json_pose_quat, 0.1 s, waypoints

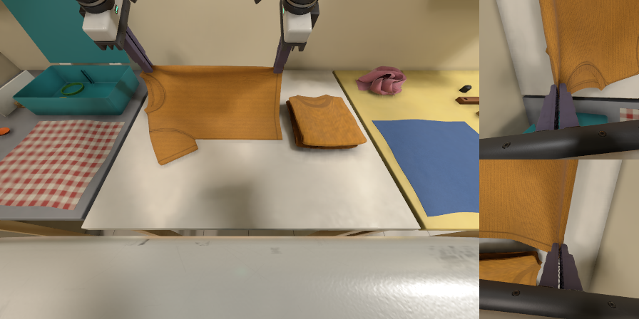R 626 -114 922, 37 0 -93, 93 -1 37, 3. L 629 275 923, 37 0 -93, -93 0 -37, 4. Base. Head 0 57. Camera 140 0 1172, 54 0 -84, 0 -100 0
{"right": {"position": [0.626, -0.114, 0.922], "rotation": [0.134, 0.697, 0.692, 0.134], "gripper": 0.003}, "left": {"position": [0.629, 0.275, 0.923], "rotation": [0.133, -0.692, 0.696, -0.134], "gripper": 0.004}, "base": [0.000, 0.000, 0.000], "head": [0.000, 0.999]}

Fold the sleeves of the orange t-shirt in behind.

{"right": {"position": [0.647, -0.113, 0.965], "rotation": [0.199, 0.681, 0.677, 0.194], "gripper": 0.000}, "left": {"position": [0.651, 0.275, 0.965], "rotation": [0.198, -0.677, 0.680, -0.199], "gripper": 0.000}, "base": [0.000, 0.000, -0.001], "head": [0.001, 0.996]}
